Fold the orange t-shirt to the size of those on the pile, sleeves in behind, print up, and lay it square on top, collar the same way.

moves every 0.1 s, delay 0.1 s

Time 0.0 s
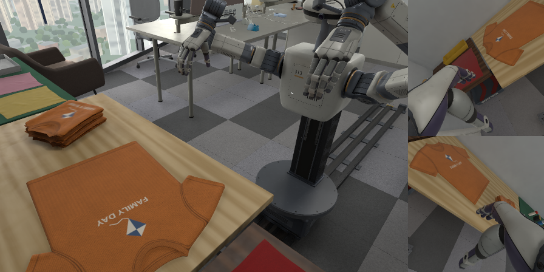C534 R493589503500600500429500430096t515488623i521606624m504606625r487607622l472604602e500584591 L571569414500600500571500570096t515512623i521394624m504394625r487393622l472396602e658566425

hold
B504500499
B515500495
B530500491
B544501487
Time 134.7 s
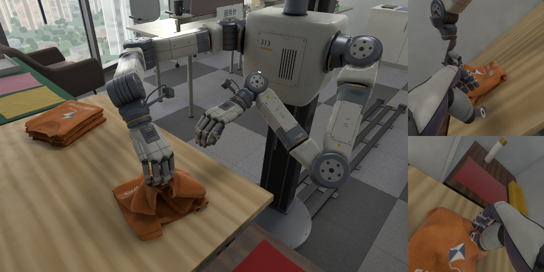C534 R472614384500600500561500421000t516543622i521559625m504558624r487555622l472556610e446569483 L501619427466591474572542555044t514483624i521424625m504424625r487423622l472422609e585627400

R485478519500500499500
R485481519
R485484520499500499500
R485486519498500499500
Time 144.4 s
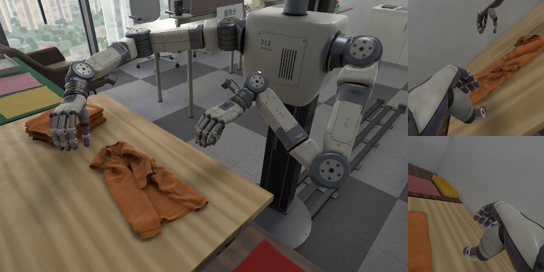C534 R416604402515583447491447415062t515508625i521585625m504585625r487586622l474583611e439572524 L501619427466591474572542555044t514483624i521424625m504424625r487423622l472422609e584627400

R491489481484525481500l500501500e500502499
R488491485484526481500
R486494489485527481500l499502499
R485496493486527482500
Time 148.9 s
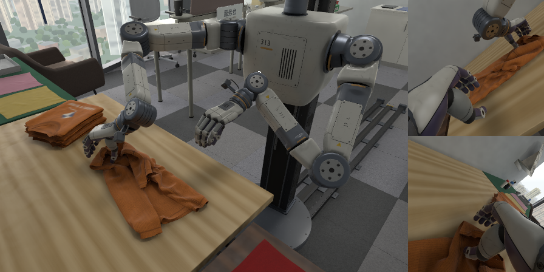C534 R416636431476597504404475516061t515509625i521584625m504585625r487586622l474583611e440563501 L501619427466591474572542555044t514483624i521424625m504424625r487423622l472422609e585627400

Rt500503500i500498500m500499500
R500501500t500509500i500495500m500497500r500497500l499499499
Rt500501500i500499500m500499500l500498500
R499501500t500507499i500496500m500497500r500498500
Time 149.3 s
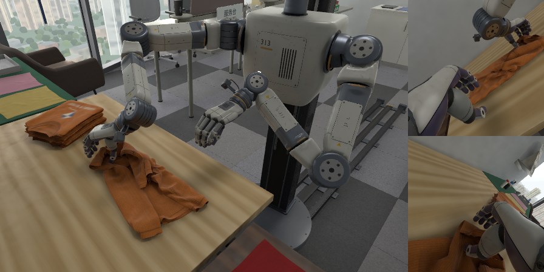C534 R416636431476597504404476516053t515514625i521581625m504583625r488579622l473581609e440563501 L501619427466591474572542555044t514483624i521424625m504424625r487423622l472422609e585627400

Rt500501500i500499500m500499500r500497500l500497500
Rt500507499i500496500m500497500
Rt500501500i500496500m500495500
R499500500m500495500
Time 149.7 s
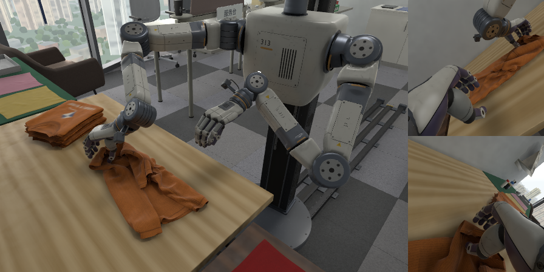C534 R416637431476597504404476516046t515519624i521578625m504581625r488576622l473578609e440564501 L501619427466591474572542555044t514483624i521424625m504424625r487423622l472422609e585627400

Rt500500501i500499500m500499500r500497499l500497500
Rt500506500i500497500m500500499r500496499l500496500
Rt500502500i500497500m500496500r500498500l500498500
R500501500t500504499m500497500r500496500l500496500
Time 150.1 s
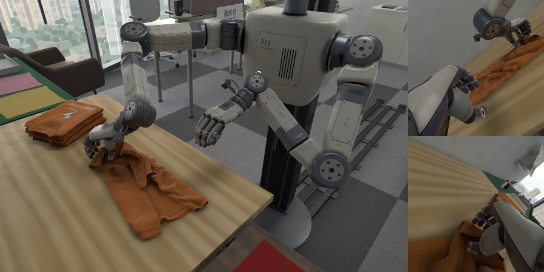C534 R415637431476597504404476516040t515521625i521575625m504577625r488573621l472575609e440564501 L501619427466591474572542555044t514483624i521424625m504424625r487423622l472422609e585627400

Rt500501500i500496500m500496500r500498500l500498500
R499501500t500499500i500499500m500501500r500496500l500496500
Rt500505499i500497499m500499499
Rt501513497i500494498m500497499r500497500l500497500
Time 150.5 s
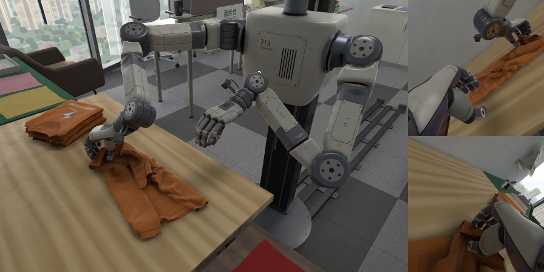C534 R415637431476597504404476516034t515523624i521570625m504574625r488569621l472571609e440564501 L501619427466591474572542555044t514483624i521424625m504424625r487423622l472422609e585627400

Rt501517496i500492498m500495499
hold
Rt501508498i500495500m500496500r500498500l500498500
Ri500496500m500496500r500497500l500497500
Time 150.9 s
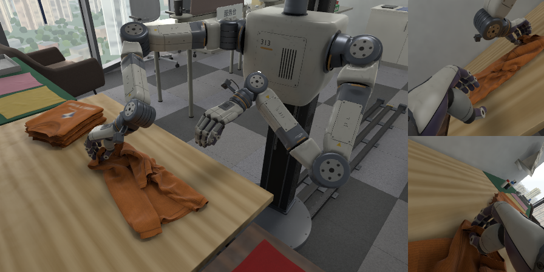C534 R415637431476597504404476516012t516539621i521563623m504569624r488567621l472569609e440564501 L501619427466591474572542555044t514483624i521424625m504424625r487423622l472422609e585627400

Rt500503500r500497500l500497500
R499500500t500503500i500497500m500497500r500497500l500497500
Rt500504500i500497500m500497500r500497500l500497500
Rt500504499i500496499m500497500r500497500l500497500
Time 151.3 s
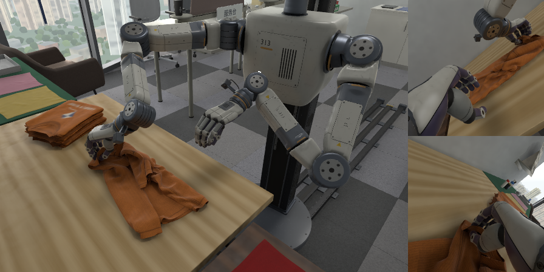C534 R415637431476597504404476516005t516543620i521560624m504565624r488564621l472566609e440564501 L501619427466591474572542555044t514483624i521424625m504424625r487423622l472422609e585627400

Rt500504499i500495499m500496500r500496500l500497500
Rt500505499l500497500
hold
Rt500506498i499494498m500497499r500498500l500497500
Ri499493498r500498500
Rt500506497m500497499r500498500l500498500
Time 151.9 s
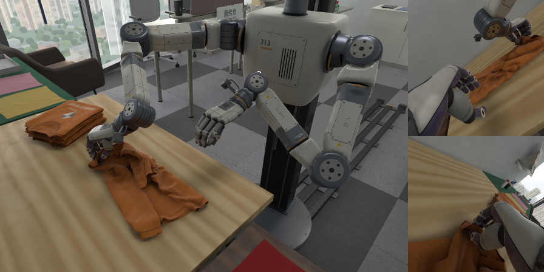C534 R415637431476597504404476516001t516544621i520559624m504561624r488558622l472559609e440564501 L501619427466591474572542555044t514483624i521424625m504424625r487423622l472422609e585627400

hold
Rr500499500
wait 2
R497493502500501497500
R494485504499503495500i500493498
R492481505499504494500
R492483506499504495500t500507498
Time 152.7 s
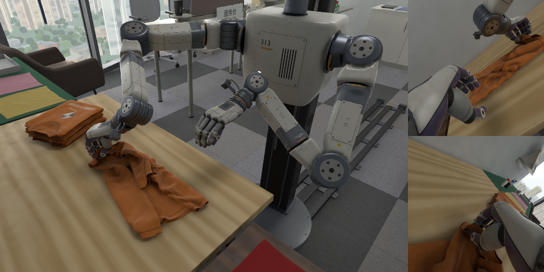C534 R414634431479598504404479518001t516543621i520558625m504560624r488556622l472559609e440563502 L501619427466591474572542555044t514483624i521424625m504424625r487423622l472422609e585627400

R491485506499504495500l500499500
R490487506499504494500m500498500r500499500
R490491507499504494500t501508497i500492497
R489495507499504494500m500497499l500499500
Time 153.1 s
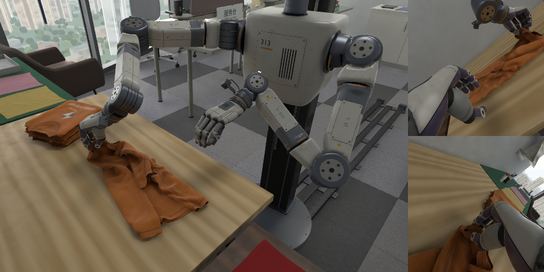C534 R411628434486599503404486523001t516543622i521558625m504560624r488556622l472558609e439560506 L501619427466591474572542555044t514483624i521424625m504424625r487423622l472422609e585627400

R488498508498504494500t501509497r500499500
R486500509497505493500e499497508
R485503510497506493500
R483504511498507493500
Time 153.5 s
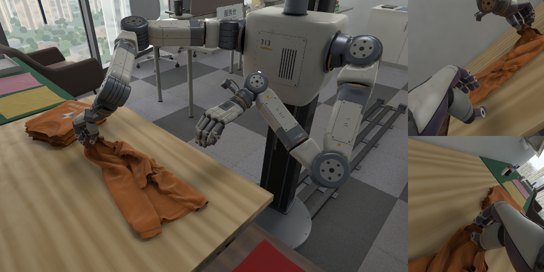C534 R407627436494600502404494528000t516544622i521558625m504559624r488555622l472557609e439560510 L501619427466591474572542555044t514483624i521424625m504424625r487423622l472422609e585627400

R484505511498507493500
R484505512498506493500
R485506511497506493500
R487506509497506493500
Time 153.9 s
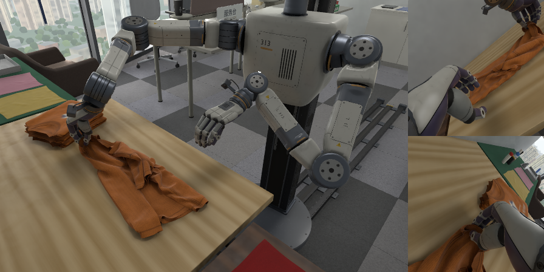C534 R401629441505600498407505538000t516544622i521558625m504559624r488555622l472557609e438560512 L501619427466591474572542555044t514483624i521424625m504424625r487423622l472422609e585627400

R490507507497506494500m500497499
R491507506498505495500
R492508506498504496500
R492509506498504496500
